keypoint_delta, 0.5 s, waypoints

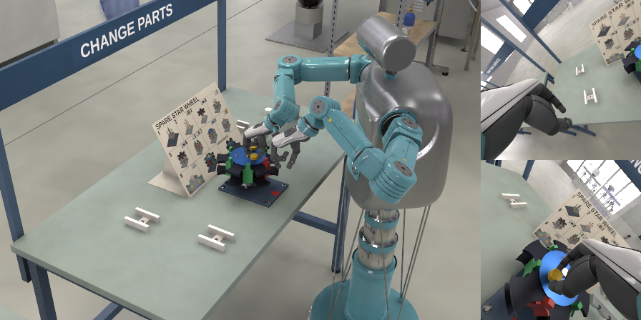R 61 1183 1888, 0 100 1, -91 0 41, 13, tips 15 27 124, 16 66 126, 7 45 63. L 139 1001 1541, 0 100 0, 100 0 0, 6, tips 15 -32 124, 16 -62 125, 6 -44 74. Base. Camera 1348, 1 54 84, 100 -1 0

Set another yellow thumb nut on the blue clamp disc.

R500499500519499510481499488t500487500i500513500m500499506 L501499500504501501495501501t500500500i500500500m500500499 B500500500
